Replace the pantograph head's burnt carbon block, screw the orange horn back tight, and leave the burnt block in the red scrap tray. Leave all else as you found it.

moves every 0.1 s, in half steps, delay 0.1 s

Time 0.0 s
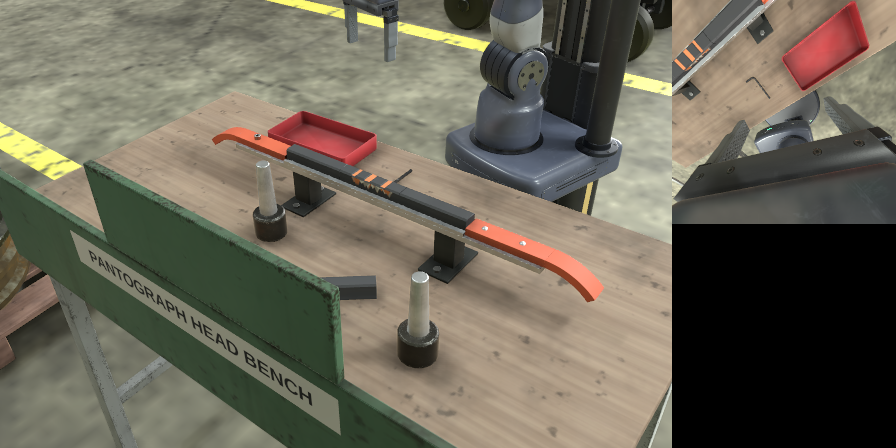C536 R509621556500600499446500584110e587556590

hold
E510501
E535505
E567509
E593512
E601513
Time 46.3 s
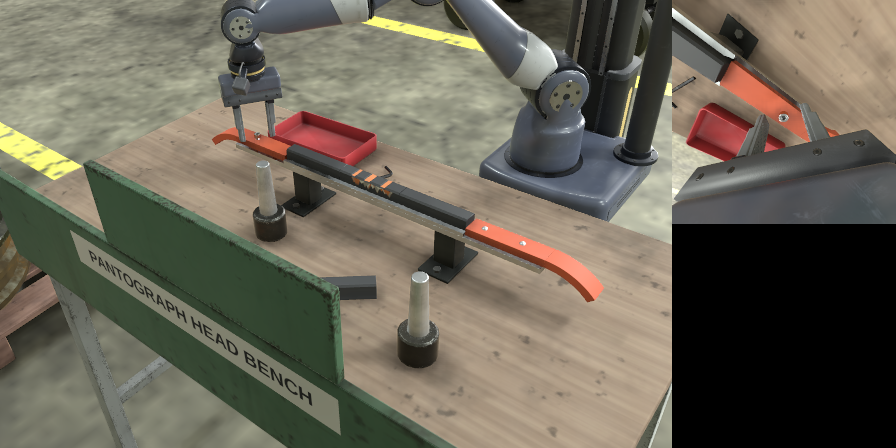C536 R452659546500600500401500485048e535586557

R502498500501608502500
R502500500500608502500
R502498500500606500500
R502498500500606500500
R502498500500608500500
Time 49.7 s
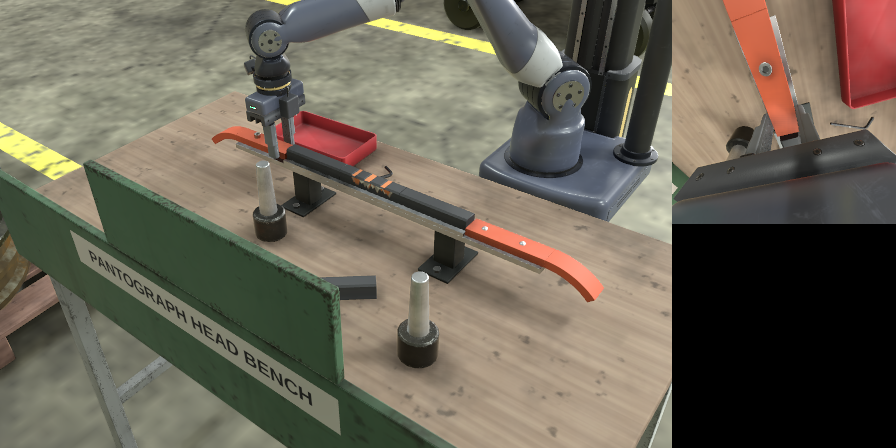C536 R464661535501600500564500577033e544579553

R502478500
R502478500
R502478500
R502480500
R500484500
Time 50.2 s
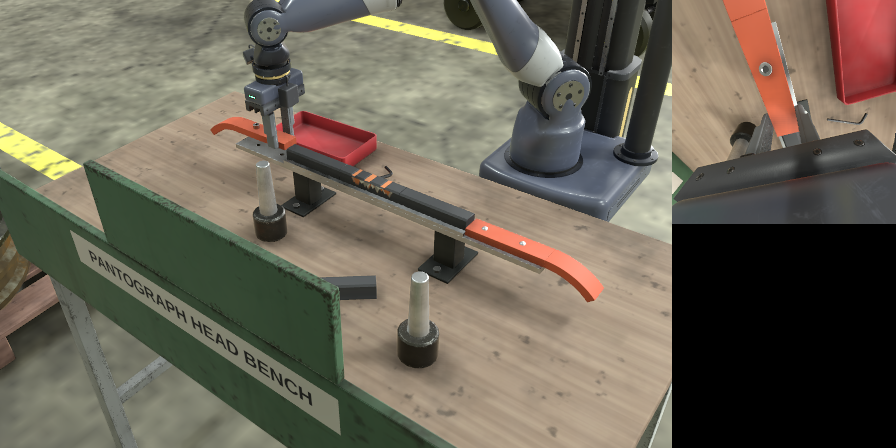C536 R464656535501600500564500577033e545578553

hold
R502496500501500502500
hold
hold
R501488502
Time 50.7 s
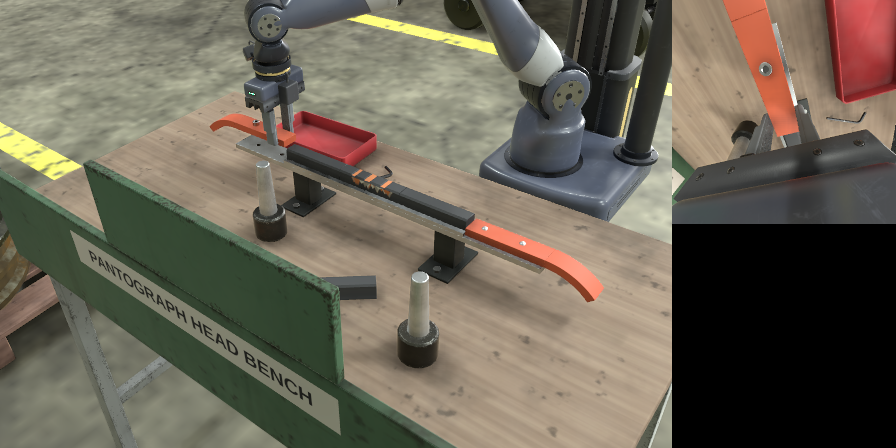C536 R464655535500600500564500577033e545577553

R500478502501496502500
R490468498501480502500
R481468493501460502500
R466484489501436502500
R454500487501414504500
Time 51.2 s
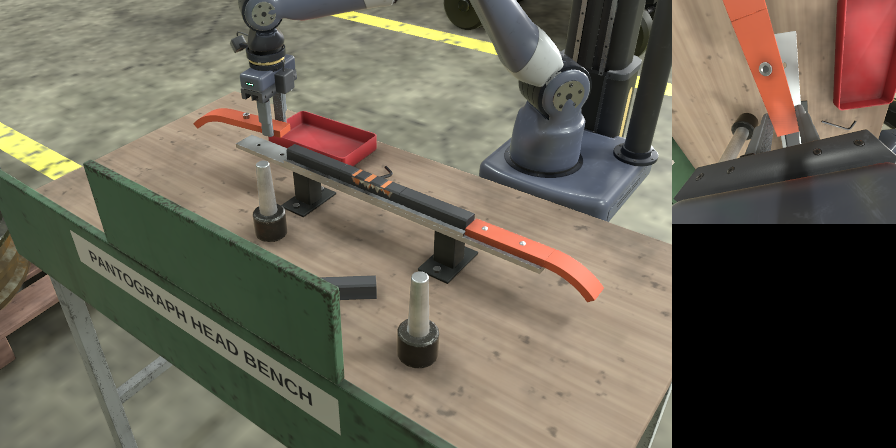C536 R461649534499600500545500589033e545578553

R450518486501404504500
R452528484501402504500
R454544485500408506500
R456560485499414506500
R462576486499424504500
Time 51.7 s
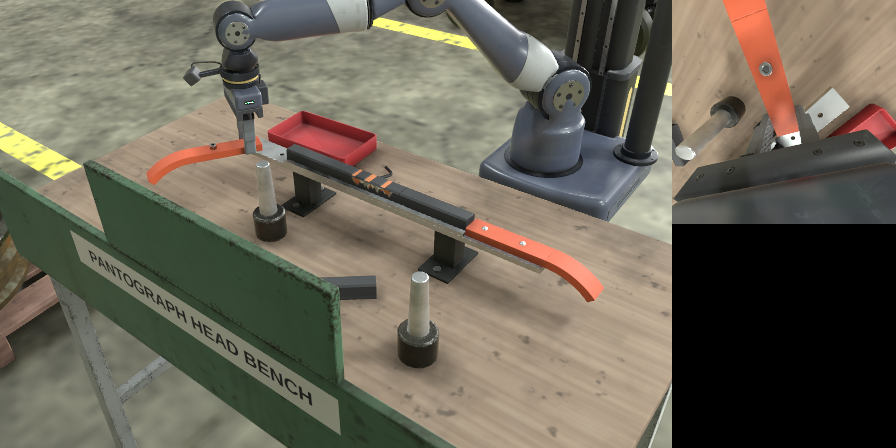C536 R448658530496600498459500591033e534589550

R467586490497436503500
R479578493497456503500
R490562498499474504500
R499542498
R500526500
